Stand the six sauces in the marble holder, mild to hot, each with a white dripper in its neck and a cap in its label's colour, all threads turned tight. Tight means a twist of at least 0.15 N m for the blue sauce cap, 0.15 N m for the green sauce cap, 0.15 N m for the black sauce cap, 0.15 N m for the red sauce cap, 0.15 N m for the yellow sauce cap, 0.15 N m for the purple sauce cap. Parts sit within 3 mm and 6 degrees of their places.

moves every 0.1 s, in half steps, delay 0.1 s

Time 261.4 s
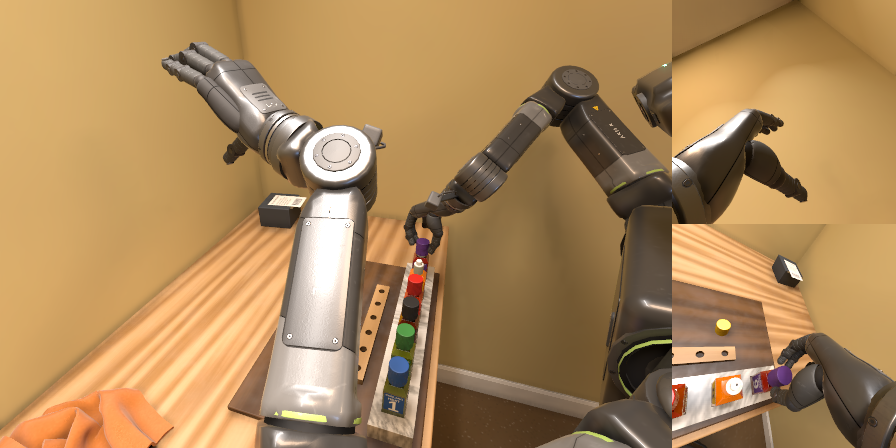C529 R550607415501600500438501579036t515521624i524572625m506573625r490541561l478540555e626532439 L460520363428534560526594478096t515512623i521394624m504394625r487393622l472396602e494570263

R503498501498404501500
R503498501498410501500r500500502l500500502
R501498502498416501500r500500502
R499498503498422501500r500500502l500500501
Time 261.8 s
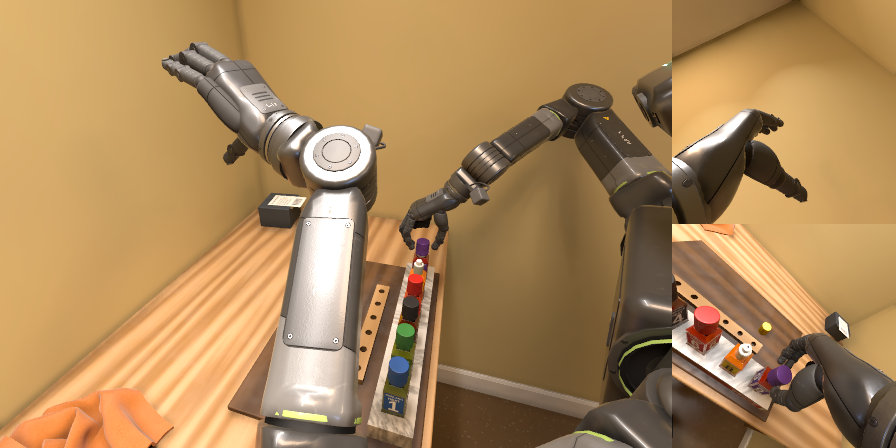C529 R550607414501600501402501518036t515521624i524572625m506573625r490541563l479539559e642542446 L460520363428534560526594478096t515512623i521394624m504394625r487393622l472396602e494570263

R501498502498424501500r500500502
R501498502498422501500
R501498502498418501500
R503500501500412500500
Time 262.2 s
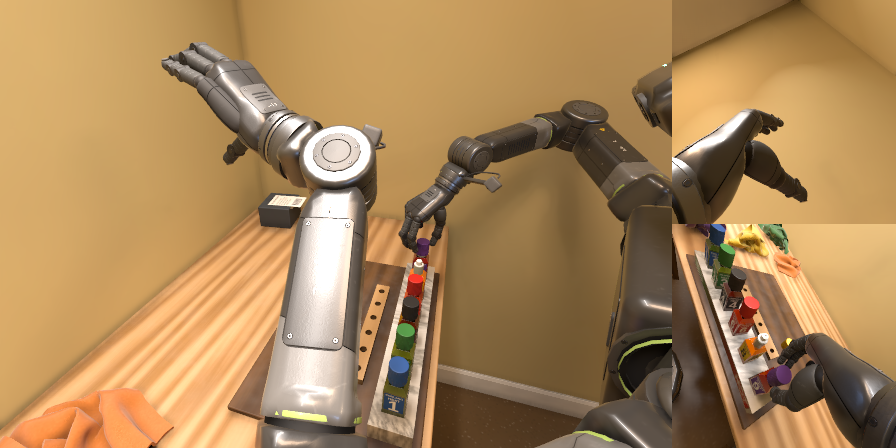C529 R550607415501600500407501462036t515521624i524572625m506573625r490541565l478539560e645551450 L460520363428534560526594478096t515512623i521394624m504394625r487393622l472396602e494570263

R502500499500402500500
R501498497500392500500e423530500
R499498498500388500500
R499498498500386500500e403512482
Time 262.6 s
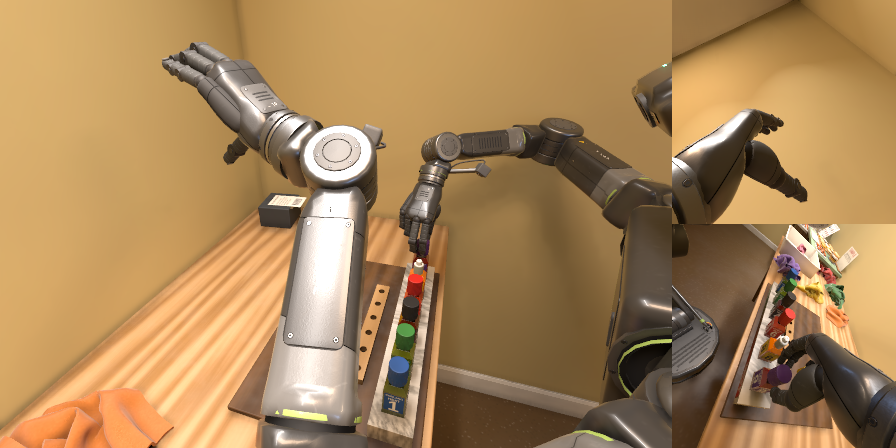C529 R550607415501600500453501412036t515521624i524572625m506573625r490541565l478539560e634560451 L460520363428534560526594478096t515512623i521394624m504394625r487393622l472396602e494571263

R502500499500388500500
R502498499500388500500e400504467
R502500499502386499500
R502498499504404500500t500505500i500496500m500495500
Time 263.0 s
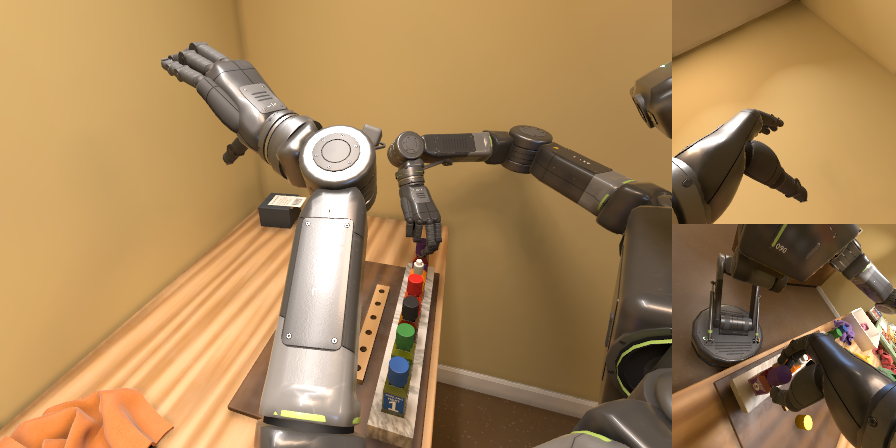C529 R550607415499600499531499405036t515521624i524572625m506573625r490541565l478539560e614563447 L459520363428534560526594478096t515512623i521394624m504394625r487393622l472396602e494571263

R503498501504440500500e455494476
R504498502502472499500m500495500
R504498502502490499500t500504500i500496500m500495500
R503500501m500495500
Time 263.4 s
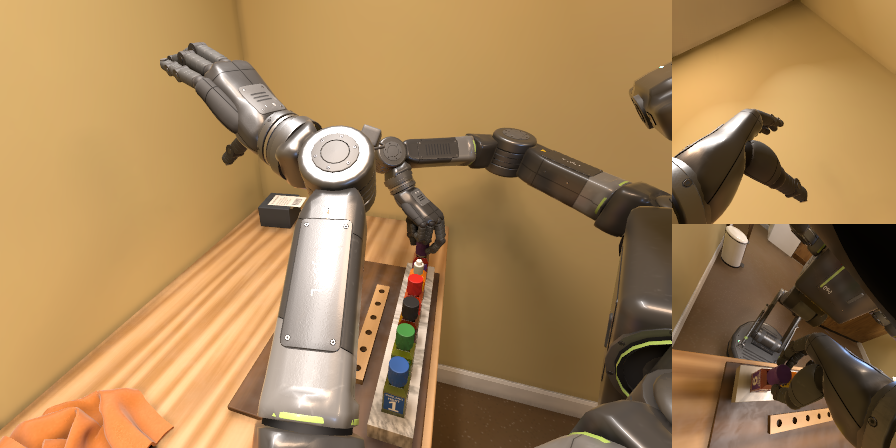C529 R550607415500600500572500431027t515525624i524569625m506568625r490541565l478539560e604562442 L459520363428534560526594478096t515512623i521394624m504394625r487393622l472396602e494571263

Rt500504500i500496500m500499500
Rt500501500i500501500m500499499
Rt500505499i499499500m500497499l501500499
R503498501500508500500t501510497i499496499m500494498r500500497l501500497
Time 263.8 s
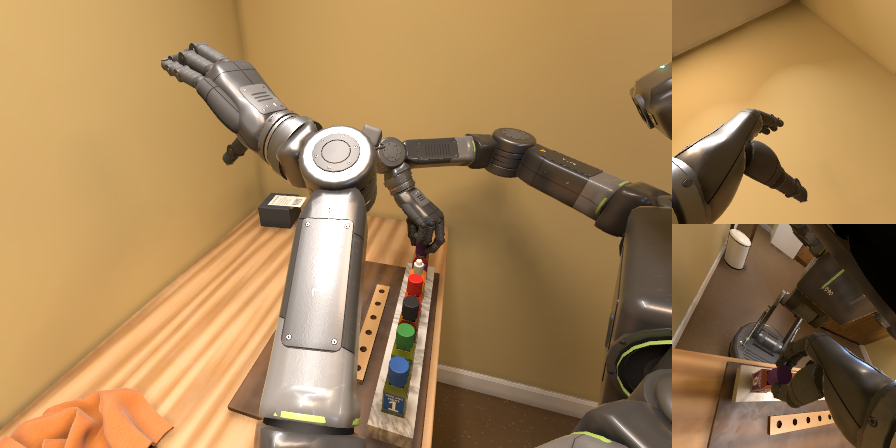C529 R550607415500600500573500431024t515527625i524566625m506566626r490541565l478539560e603562442 L459520363428534560526594478096t515512623i521394624m504394625r487393622l472396602e494571263

R503498501501548502500t501515496i499493498m500491497
R503500501501592502500t501515496i499493498r500500497l501500497e566500532
R504500502498618501500t501516495i499493498m500491496r500500497l501500498
R504498502498624501500t502518494i499492498m499490496l500500498e603492536
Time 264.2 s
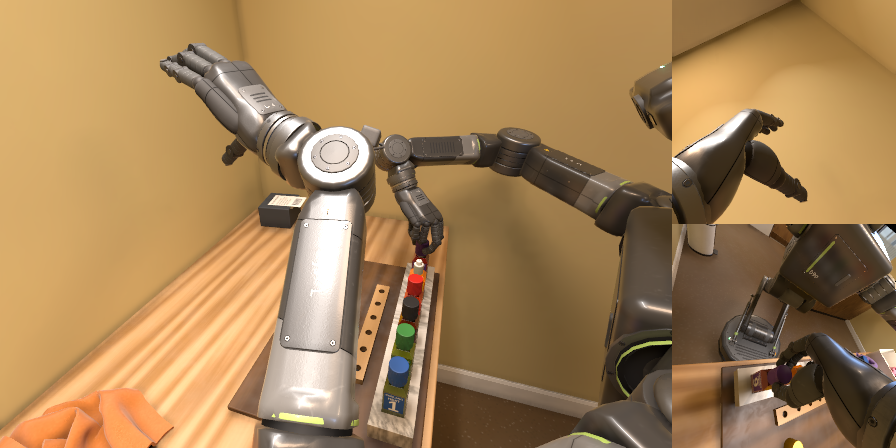C529 R549607415500600501547501412022t515528624i524566625m506565625r490541563l479539557e610562445 L459520363428534560527594478096t515512623i521394624m504394625r487393622l472396602e494571263

R504498502498624501500t502520494i499491498m499489496r500500497l500500498
R503498501501622502500t502521493l500500498
R504498500499616503500i498490497r500501497l500501498e595478510
R503498501499608503500l500501498
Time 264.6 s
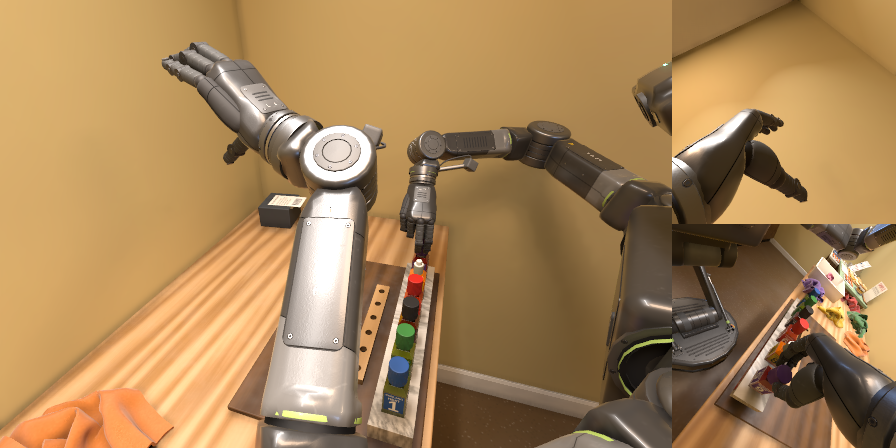C529 R550607415501600501462502408021t515529624i524566625m506565625r490540559l479539554e631561451 L460520363428534560526594478096t515512623i521394624m504394625r487393622l472396602e494570263

R502498499499596503500e559450490
R502498499499586503500r500501498l500501499
R503498498498578501500
R503498498500576500500t502519494i499491497r500501499l500501499e509444480
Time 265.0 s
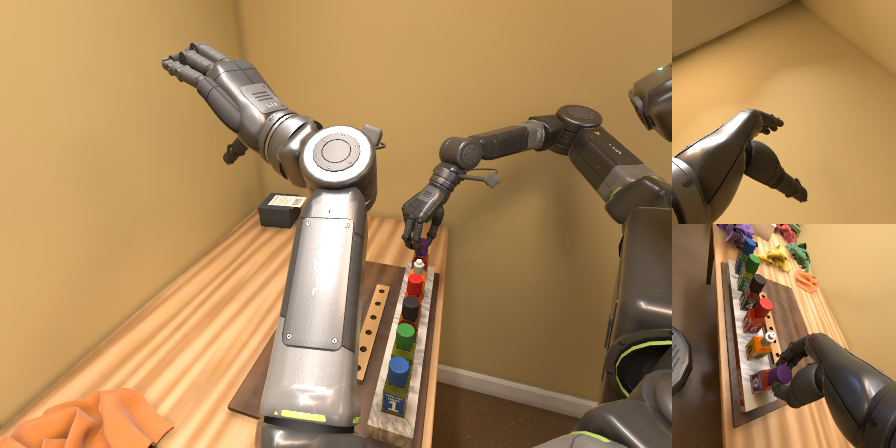C529 R550607415501600501411501455021t515529624i523566625m506565625r490541557l478541552e644551450 L460520363428534560526594478096t515512623i521394624m504394625r487393622l472396602e493571263

R502498499500576500500t502517495m500490496r500502499
R502498499500576500500t502514496i499493498m500491497e480478491
R502498499500580500500t502516495e468502501
R500498500500590500500
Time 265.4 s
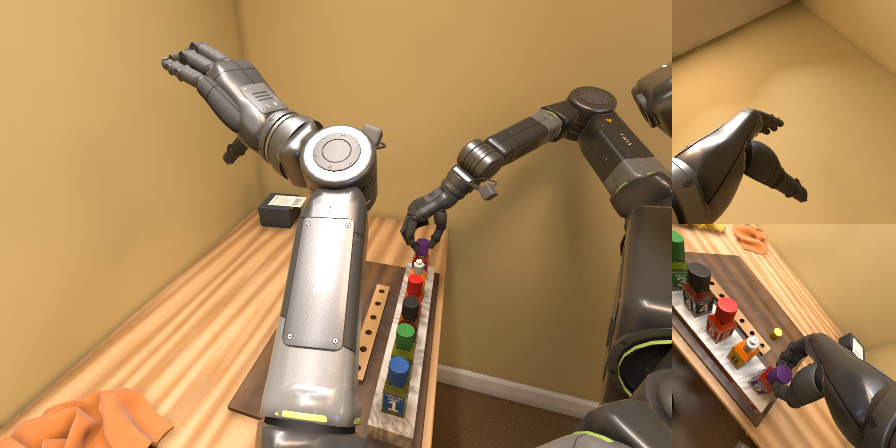C529 R550608415501600500400501508021t515529624i524565625m506565625r490543556l478542551e644543447 L460520363428534560526594478096t515512623i521394624m504394625r487393622l472396602e494571263

R500498500500600500500t502518494i499492498m500490496
R499498498500608500500t502521493i499490497m500489495
R501498497500618500500e390452450
R502498499500618500500
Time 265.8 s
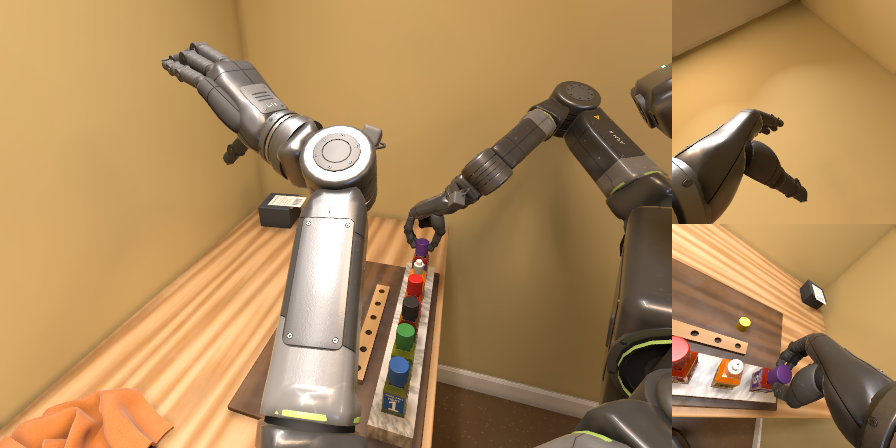C529 R550608415501600499428501570021t515529624i524565625m506565625r490544555l478542551e630538443 L460520363428534560526594478096t515512623i521394624m504394625r487393622l472396602e493571263

R502498499502616499500m500489496e398474443
R502498499502598499500
R502498499502576499500
R503498501499566498500
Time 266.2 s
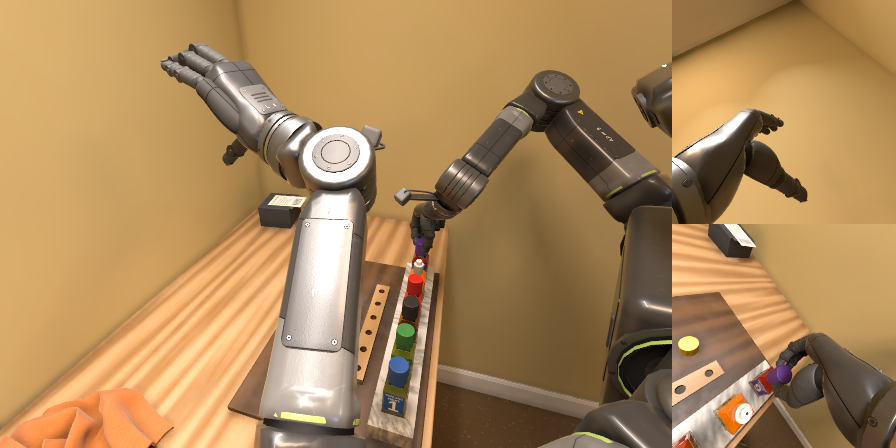C529 R550608415500600500499500600021t514529624i524565625m506565625r490544555l478542551e610532433 L459520363428534560527594478096t515512623i521394624m504394625r487393622l472396602e494571263

R503498501497562499500e462502476
R502498499500562500500t507520494i498492498e468486466
R502498499500560500500e469484465
R504498500500540500500t510521494m499487495
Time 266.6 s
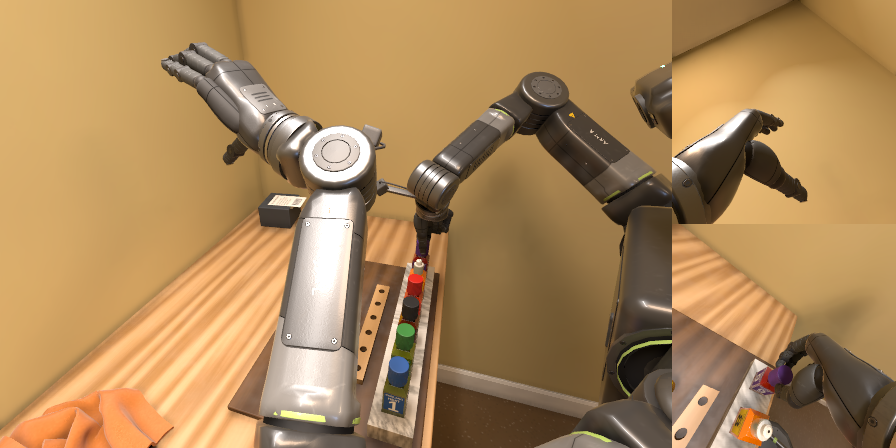C529 R549608415500600500544500590021t510529624i524564624m507566626r490544555l478542551e602532427 L459520363428534560526594478096t515512623i521394624m504394625r487393622l472396602e494571263

R504498500500516500500
Rt512521493
hold
R503498501498502501500t513521493
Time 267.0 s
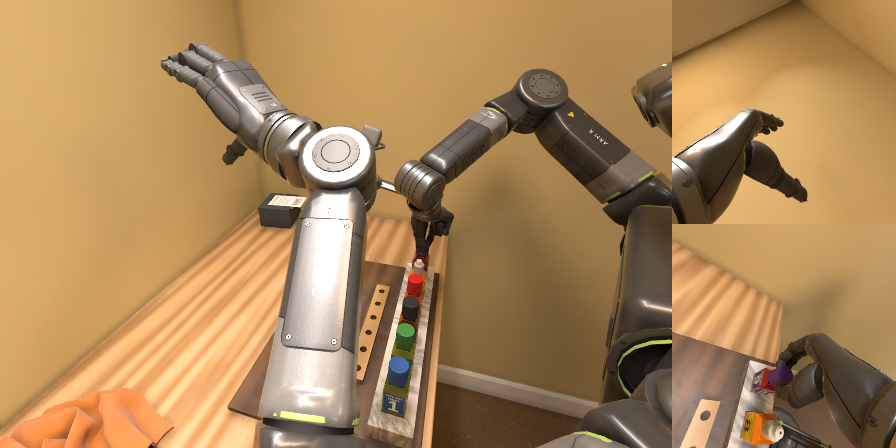C529 R550608415500600500559500581021t510529624i524564625m507566626r490544555l478542551e600531424 L459520363428534560526594478096t515512623i521394624m504394625r487393622l472396602e494570263

Rt508513497i499495499m499492497
Rt501502500i500499500m500498500
Rt500499500i500501500m500501500
Rt500499500i500502500m500501500
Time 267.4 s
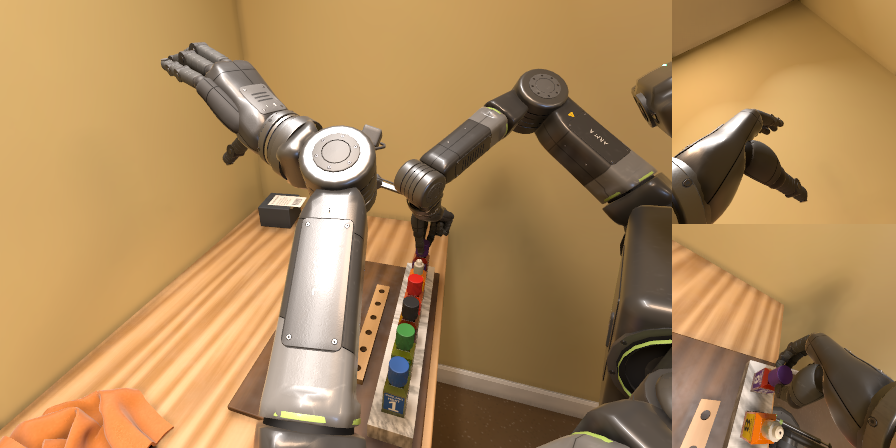C529 R550608415500600500559500581022t510528624i525564625m507567626r490544555l478542551e600531425 L459520363428534560526594478096t515512623i521394624m504394625r487393622l472396602e494570263

Rt501499500i500502500m500502500
Rt501498500i500503500m500503500
Rt502492500i499507500m500507500r500498502l500499502
Rt504492500i499508500m500506499r500499504l500499503
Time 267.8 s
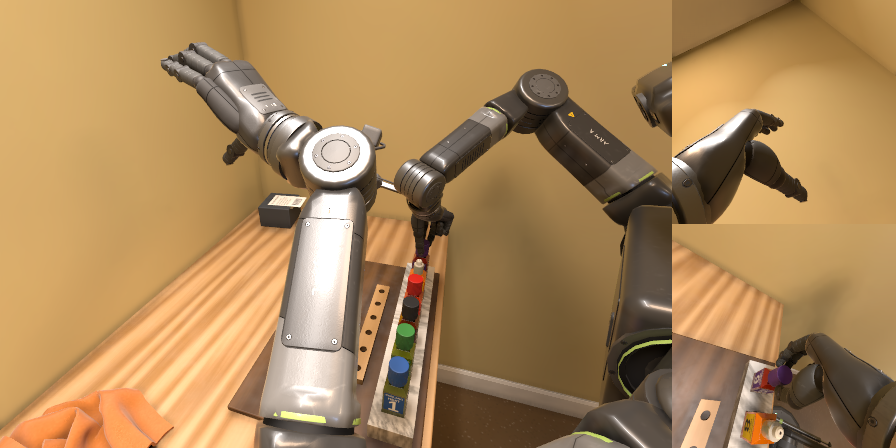C529 R550608415500600500560501580027t509526624i525567625m507569626r490544555l478542551e600531425 L459520363428534560526594478096t515512623i521394624m504394625r487393622l472396602e494570263

Rt504495500m499504499r500498507l501497504
Rl501499505
Rt502500500r499500504
Rr500500502l500500503
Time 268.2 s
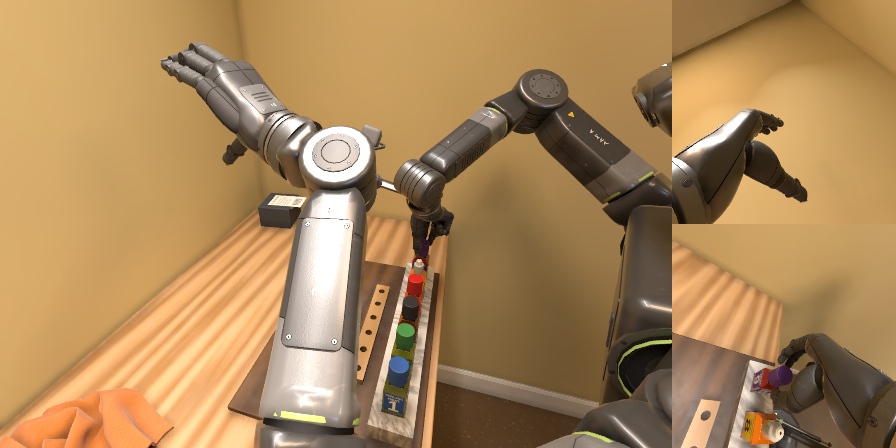C529 R550608415500600500560501580040t513519624i524574625m507575625r490541561l478539555e600531425 L459520363428534560526594478096t515512623i521394624m504394625r487393622l472396602e494570263

Rr500500502
R503494501l500500502
R502482499r500499501
R502452499500496500500r500499501
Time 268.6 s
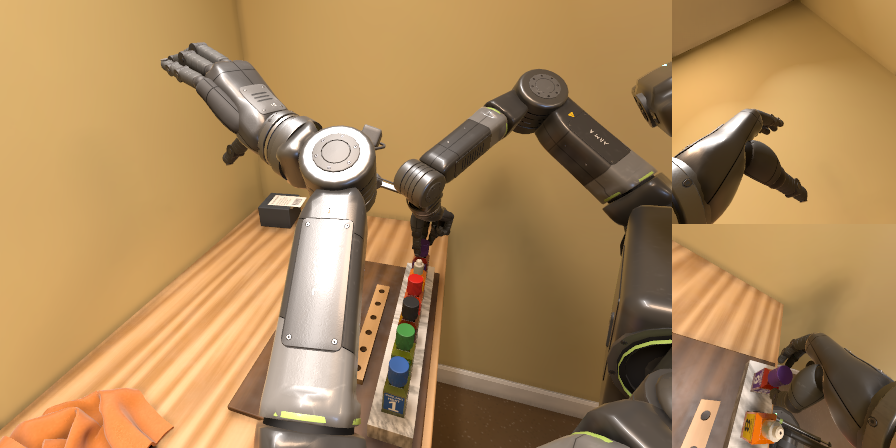C529 R550607415500600500560501580041t515519624i524575625m506575625r490541565l478539559e600531425 L459520363428534560526594478096t515512623i521394624m504394625r487393622l472396602e494570263

R492436498500480500500
R471448499500444500500
R454474497500414500500e514490501
R447500497500400500500e515504514
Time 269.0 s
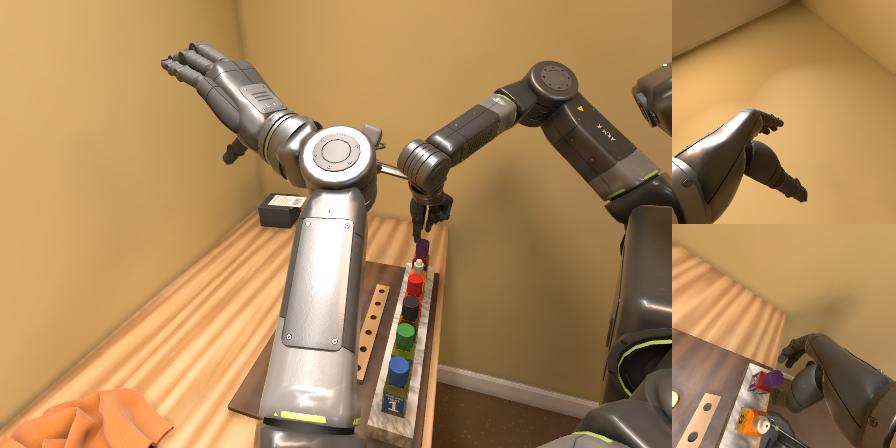C529 R546598414500600499544501590041t515519624i524575625m506575625r490540566l478539560e603527424 L460520363428534560526594478096t515512623i521394624m504394625r487393622l472396602e494570263

R444518496501398502500e518516526
R444530496501396502500e520528537
R444536496501394502500e521538543
R445538494499396503500e521546546
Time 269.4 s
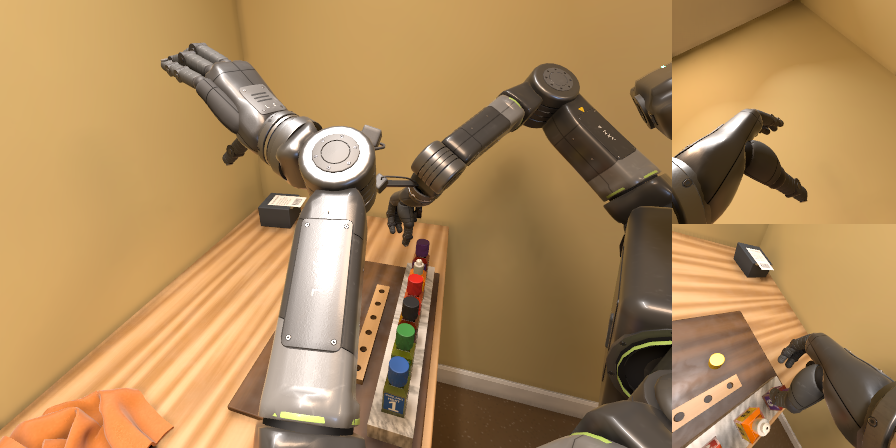C529 R536599414501600499482501598041t515519624i524575625m506575625r490540566l478539560e607530428 L459520363428534560526594478096t515512623i521394624m504394625r487393622l472396602e493571263

R445544494498396501500e520556549
R446548495498398501500e514564546
R447552497499400503500e505570539
R451552497499408503500e498568532
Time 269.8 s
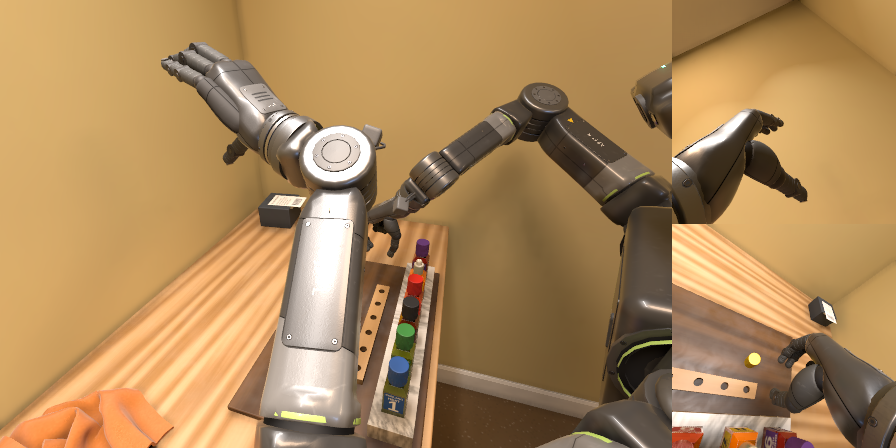C529 R523609412502600500415502552041t515519624i524575625m506575625r490540566l478539560e610540437 L459520363428534560526594478096t515512623i521394624m504394625r487393622l472396602e494570263

R457554498499416503500e488572523
R464550498498432504500e483566515
R471552499498446504500
R483536499499466503500
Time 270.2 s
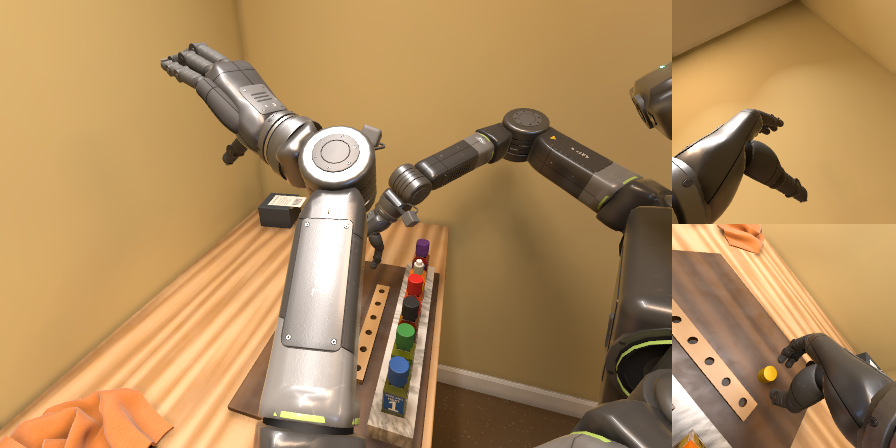C529 R513620412501600501400501495041t515519624i524575625m506575625r490540566l478539560e608554442 L459520363428534560526594478096t515512623i521394624m504394625r487393622l472396602e494571263

R495516499
hold
hold
hold
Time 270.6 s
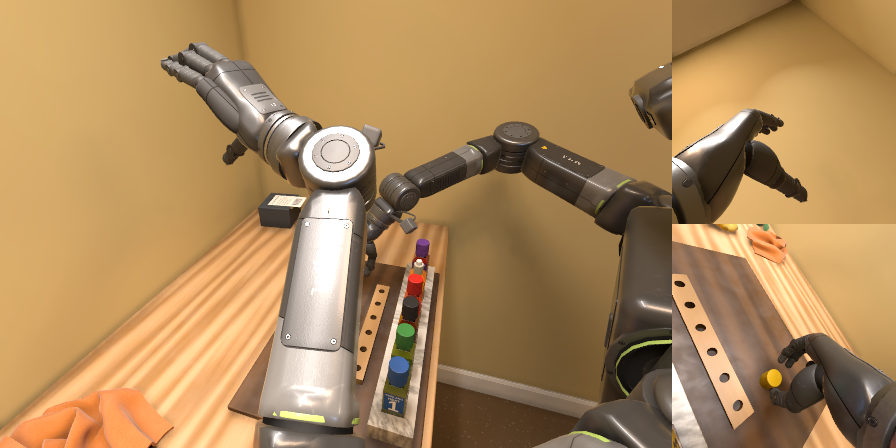C529 R510625412500600501402500480041t515519624i524575625m506575625r490540566l478539560e606560443 L459520363428534560526594478096t515512623i521394624m504394625r487393622l472396602e494571263

R504512500
R505526497
R505530497
R503524498t500502500i500498500m500498500
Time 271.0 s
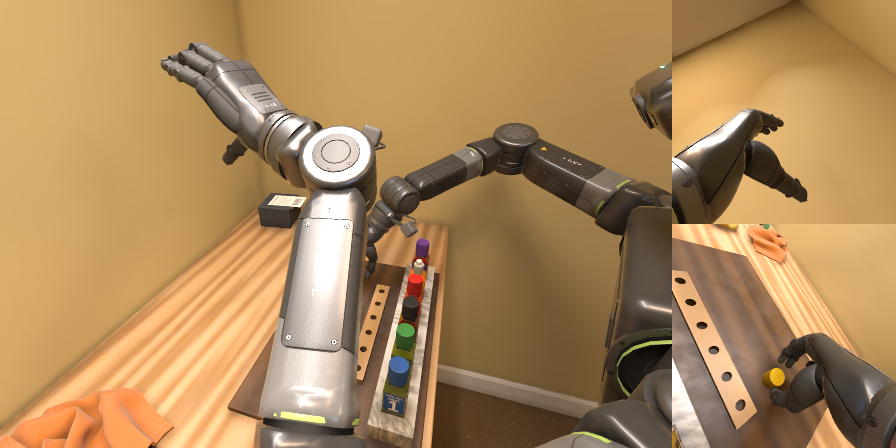C529 R511628411500600500402500480041t515519624i524575625m506575625r490540566l478539560e606561443 L459520363428534560526594478096t515512623i521394624m504394625r487393622l472396602e494571263

R502516499t500504500i500496500m500495500
R502508499t500501500i499500500m500499500
R503502501500500500500t501505500i500498500m500498500l501500499
R503498501t500501500m500498500l501500500
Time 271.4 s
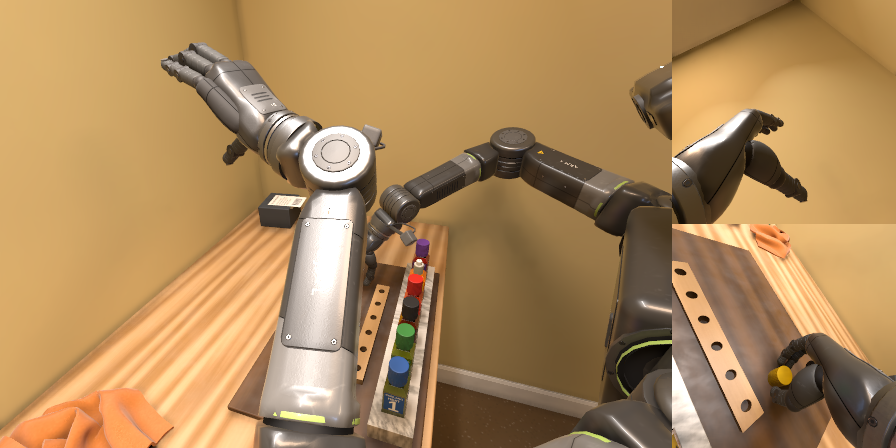C529 R510632411500600500402500480035t515521624i524572625m506572625r490540566l478539560e605563443 L459520363428534560526594478096t515512623i521394624m504394625r487393622l472396602e494571263

Rt500502500i500499500m500498500
Rt501509498i499495499m500495498r500500498l500500498
Rt500501500i500499500m500499500r500500501l500499500
Rt500506499i500497499m500497499r500500499l500500499
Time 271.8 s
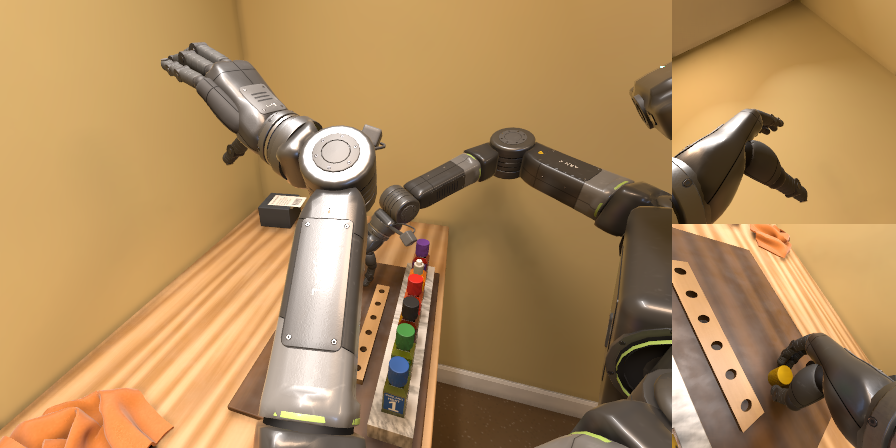C529 R511632411501600500402501480029t515525624i523570625m506569625r490540565l479539559e605563443 L459520363428534560526594478096t515512623i521394624m504394625r487393622l472396602e494571263

Rt499495501i501502501m500502501r500500501l500500501
Rt500496501
hold
hold
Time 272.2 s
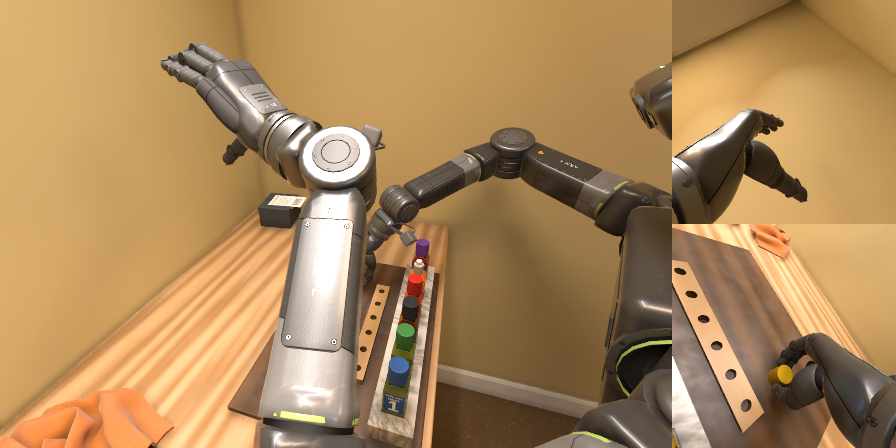C529 R511632411500600500402501480030t515524624i524570625m506570625r490540565l479539559e605563443 L459520363428534560526594478096t515512623i521394624m504394625r487393622l472396602e494571263

Rt500505500i500494500m500495500
hold
Rt500505500i500494500m500495500
Rt500499500i500494500m501500500
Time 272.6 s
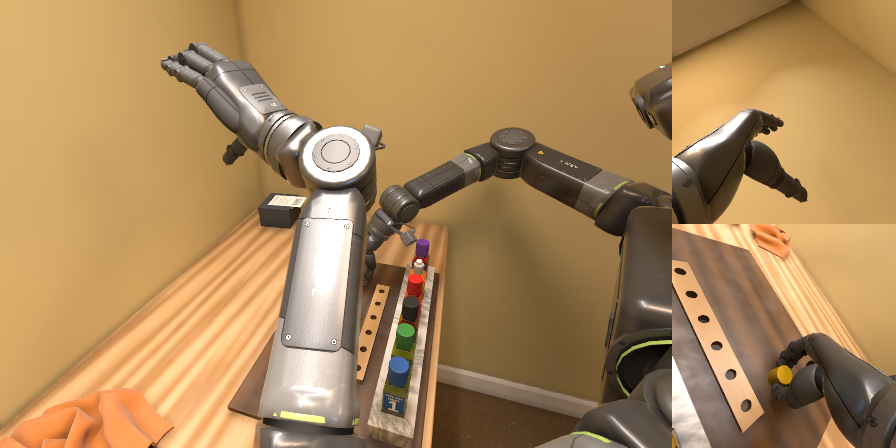C529 R511632411500600500402501480025t515526624i524566626m506567625r490540566l479539559e605563443 L459520363428534560526594478096t515512623i521394624m504394625r487393622l472396602e494571263

Rt500505499i499497499m500498499
Rt501512497i499495498m500495498r500501498l500500498
Rt502518495i498494497m499493497r500500497l501500497
Rt501514496i499494498m500494498r500500497
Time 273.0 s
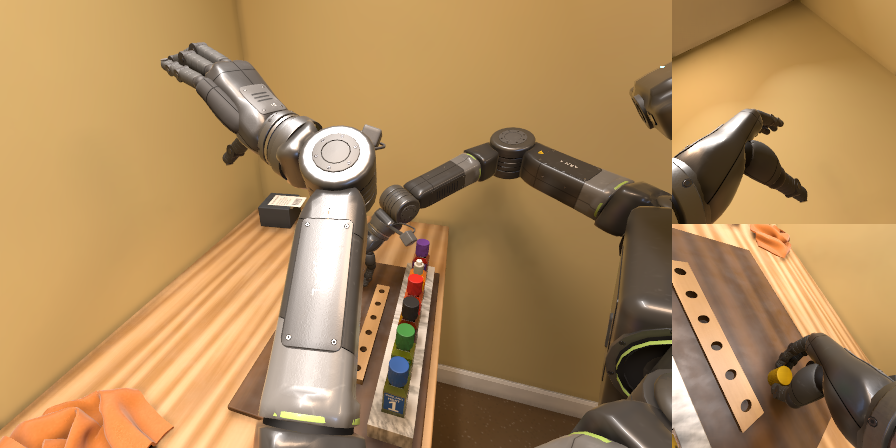C529 R511632411500600500402501480024t515526625i524564626m506566625r490540566l479539559e605563443 L459520363428534560526594478096t515512623i521394624m504394625r487393622l472396602e494571263

R506480499500494500500i499493498r500500497l501501497
R510452497500484500500m500493498r500500497e511484503
R519428493500464500500t501513497i499492498r500500497l500500498e521504511
R532422488500438500500t501514496r500500497l500500498e519542516
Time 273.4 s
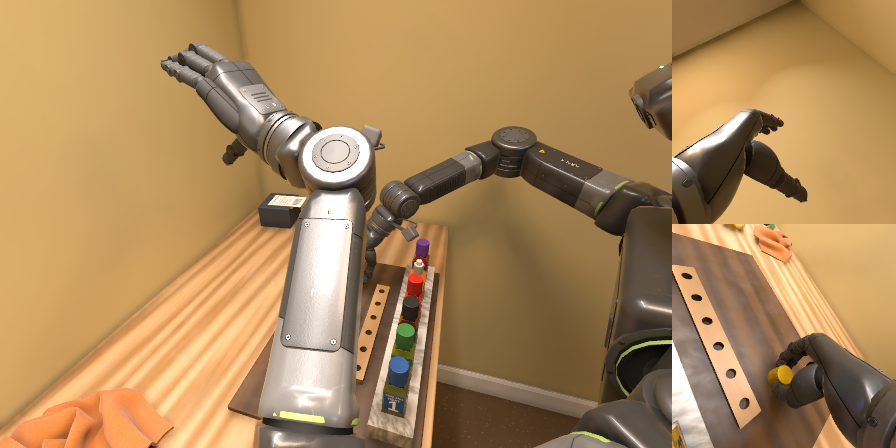C529 R511628411501600501403501476022t515528624i524565625m506566625r490540561l479540555e606562443 L459520363428534560526594478096t515512623i521394624m504394625r487393622l472396602e494571263

R543424486500420500500t501516496i498492498m500492497l500500498e510550513
R549430484499408498500t501518495i498491498r500501498l500501498e493532500
R551434481499400498500m500491497r499501498e478512490
R552442478499396498500i499490497l500501499e463502481
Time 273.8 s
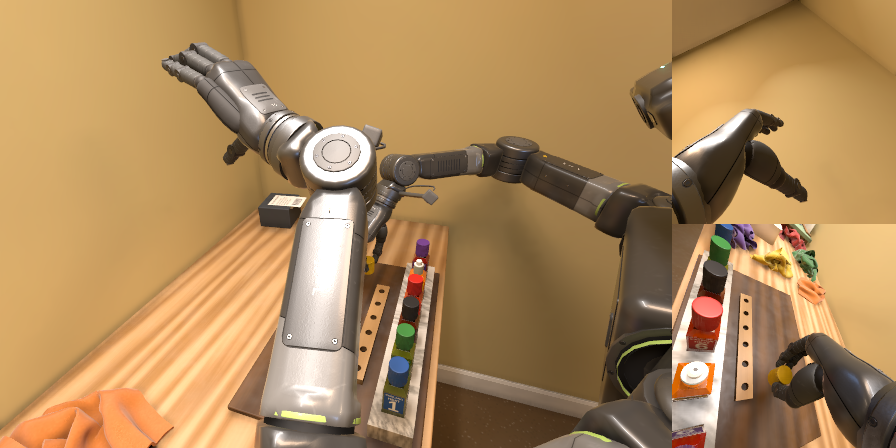C529 R517614408500600501422501437021t515528624i524564625m506566625r491540558l479540553e609568446 L460520363428534560526594478096t515512623i521394624m504394625r487393622l472396602e494571263

R550448479500396500500r500501499l500501499e454496474
R550450479499398498500e451486469
R553456480501398497500e449478466
R551460481501400497500i498491497r499501499e453478465
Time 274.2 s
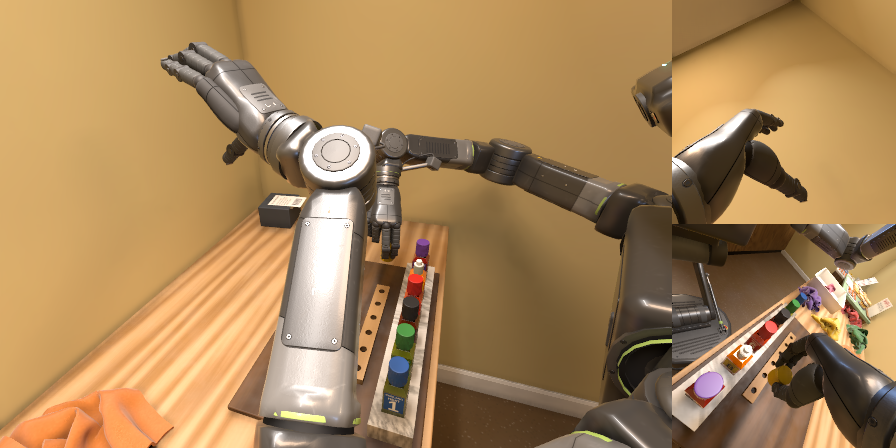C529 R529601404499600501494501400021t515528624i524564625m507565625r490542557l478542551e601567441 L459520363428534560526594478096t515512623i521394624m504394625r487393622l472396602e494570263

R551464481501398497500e454476462
R551474481502398499500e465460465
R547486481502408499500e481440469
R535512488501436497500e490458480
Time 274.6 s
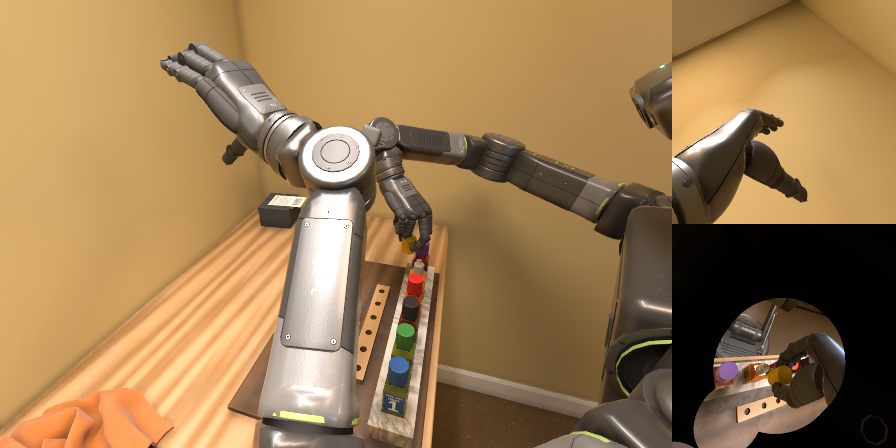C529 R538595400499600500555501416021t515528624i524564625m507565625r490542556l478542551e593561435 L459520363428534560526594478096t515512623i521394624m504394625r487393622l472396602e494570263

R520530495501466497500e494482490
R509526499501486497500e497496495
R504508500500494500500
R504500500
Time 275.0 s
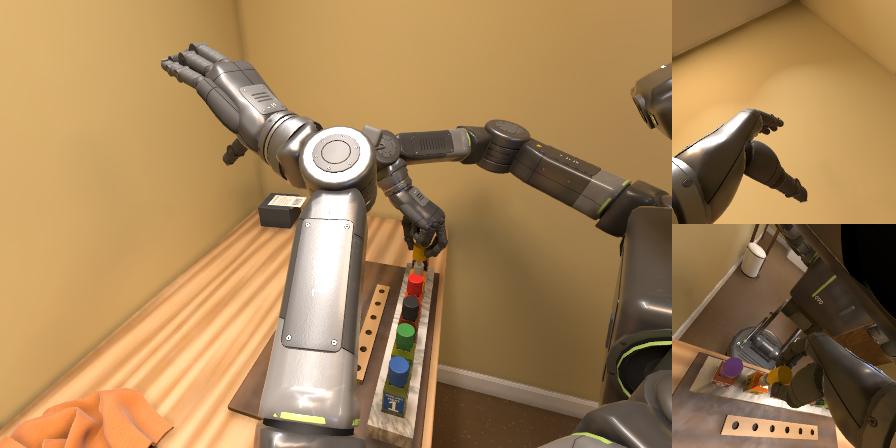C529 R544598398499600500584500445021t515528624i524564625m507565625r490542556l478542551e592555432 L459520363428534560526594478096t515512623i521394624m504394625r487393622l472396602e494571263

R504500500
hold
hold
hold
